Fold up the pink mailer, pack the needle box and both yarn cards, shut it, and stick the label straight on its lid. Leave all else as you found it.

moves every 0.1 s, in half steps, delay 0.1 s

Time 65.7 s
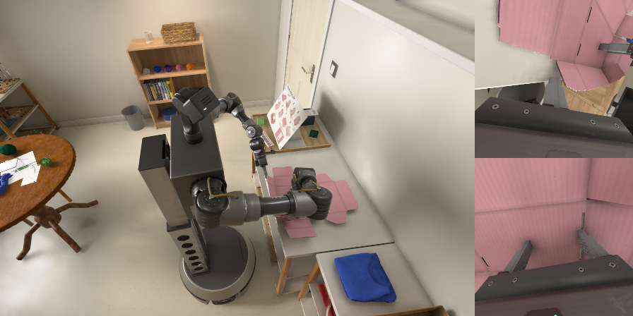C547 R563787411500600500519500402088e562687359 L530784467524575439505436423000e478702552

hold
hold
L515490487
L526478476
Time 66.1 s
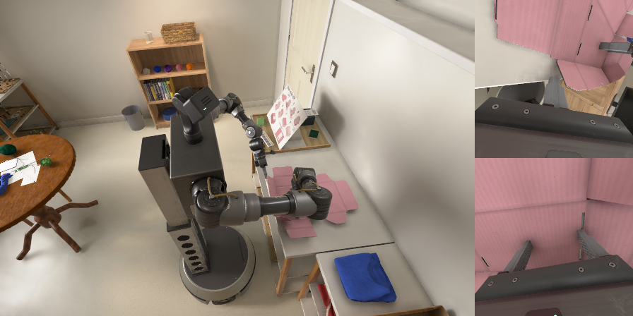C547 R563787411500600500519500402088e562687359 L530785466524575439505436424000e478702552

L536470479e533484491
L539468490
L537468490
L538468482
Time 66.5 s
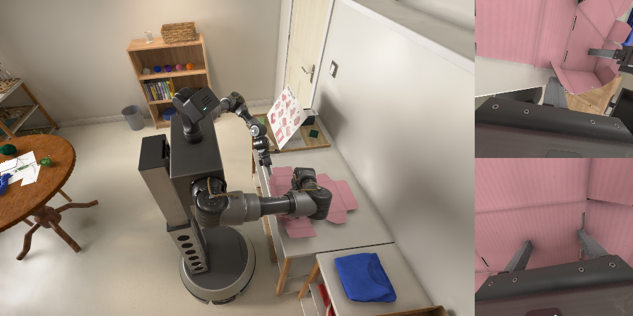C547 R563787411500600500519500402088e562687359 L537779462524575439505436424000e484700550

L539472470
L538478459
L528486457
L518490458
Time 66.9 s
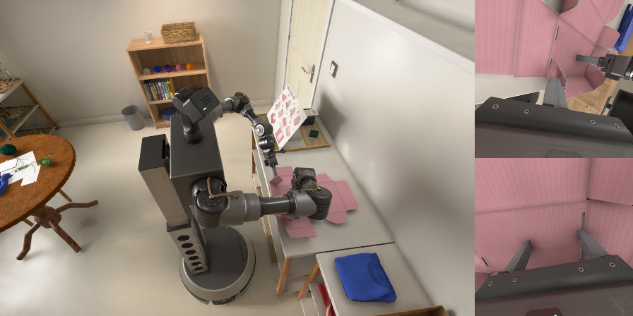C547 R563787411500600500519500402088e562687359 L544773456524575439505436423000e492699546

L508498459
L502502460
L496508461
L493508469
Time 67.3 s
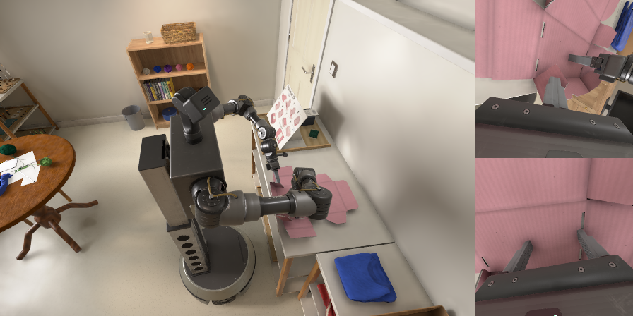C547 R563787411500600500519500402088e562687359 L545773447524575439505436423000e497701542

L498502500
L507494535
L507496553e477478528
L499502556e471480529
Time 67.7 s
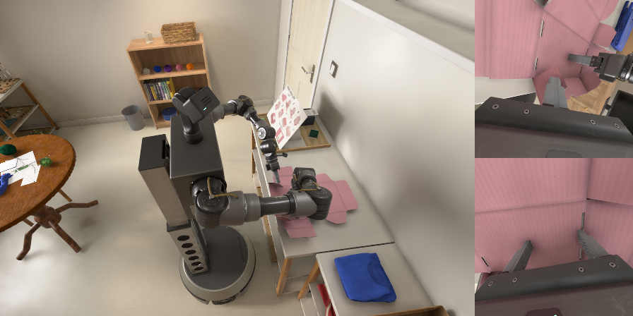C547 R563787411500600500519500402088e562687359 L545772449524575439505436424000e497701541

L494504558e465484531
L494498560500498500500e463482533
L499470548504490504500
L513442533507478513540
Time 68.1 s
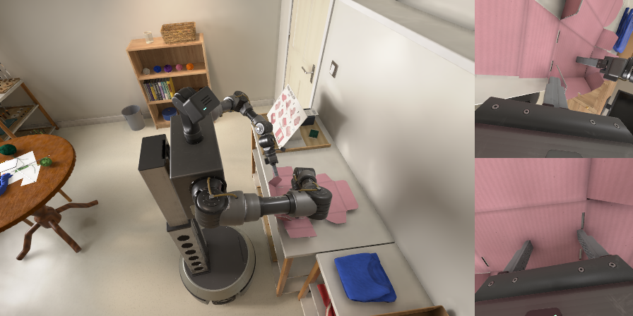C547 R563787411500600500519500402088e562687359 L544772461525575439506436423000e491697548

L535436515515456528540
L556450503522436540540
L573472493527426549540
L580488486527422549540
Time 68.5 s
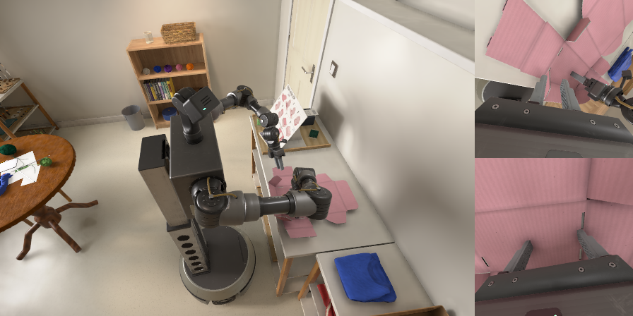C547 R563787411500600500519500402088e562687359 L551761464526587457545450426035e498687546

L580496480527422549540e629452368
L578498479529422549540e619448351
L574502479530424547538e604442337
L568506479528428545500e585442325
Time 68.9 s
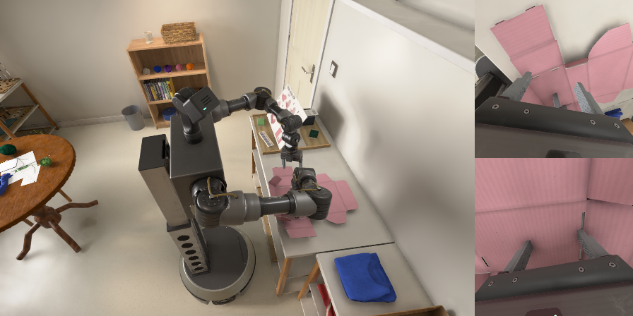C547 R563787411500600500519500402088e562687359 L567760461508598485590486458092e523678522

L558516484523442536500e564466335
L552528487517454528500e539498345
L543540490512466519500e524524360
L531552491507480509500
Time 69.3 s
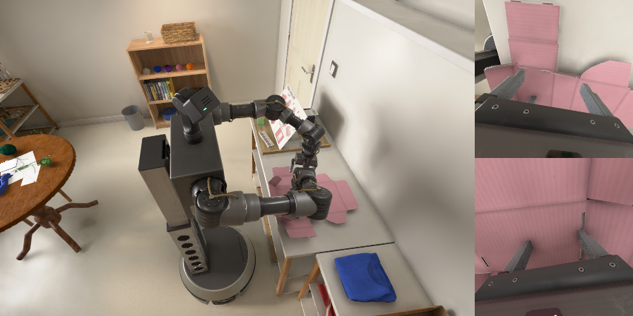C547 R563787411500600500519500402088e562687359 L578764458487599498599513496109e537671489

L517560494504494502500
L504548498
L502526500
L502510500
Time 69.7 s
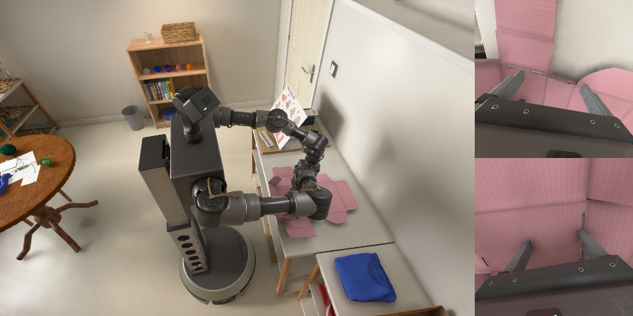C547 R563787411500600500519500402088e562687359 L581773457484599500599516501109e538680472

hold
L502502500
hold
hold
L494504501
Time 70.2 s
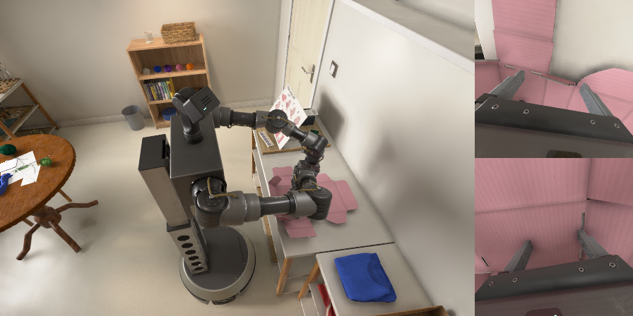C547 R563787411500600500519500402088e562687359 L581774456484599500599516501109e538680472

L482504500
L478498500
L482488500
L484482500
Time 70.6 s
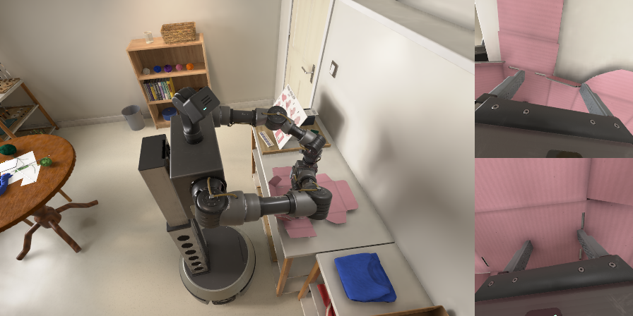C547 R563787411500600500519500402088e562687359 L578774456485599500599515501109e537679477

L480478498
L476478498
L472480499e497470534
L466484499e495470534
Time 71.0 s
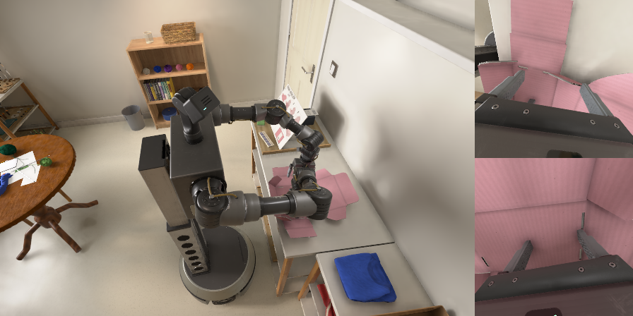C547 R563787411500600500519500402088e562687359 L573769456485599500599515501109e537675485

L464486499
L462490498
L464494499
L468496499
